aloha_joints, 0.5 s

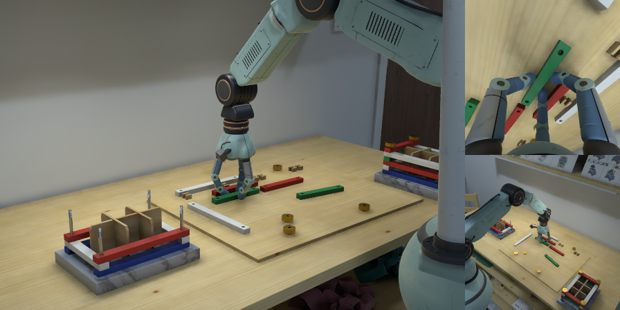R joints 2 57 73 0 45 1, 604 -28 23, -1 0 -100, 100 -5 -1, 28, tips 0 -21 147, 19 11 146, -19 11 147. Torso joints 308. Base. Camera -402 884 514, 71 -64 -28, -66 -75 1
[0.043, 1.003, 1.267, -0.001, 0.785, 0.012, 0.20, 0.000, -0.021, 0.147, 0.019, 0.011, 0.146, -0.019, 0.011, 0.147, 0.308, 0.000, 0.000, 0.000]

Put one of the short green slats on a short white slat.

[0.022, 0.946, 1.303, -0.003, 0.807, 0.081, 0.05, 0.000, -0.016, 0.145, 0.015, 0.007, 0.145, -0.013, 0.008, 0.145, 0.308, 0.000, 0.000, 0.000]
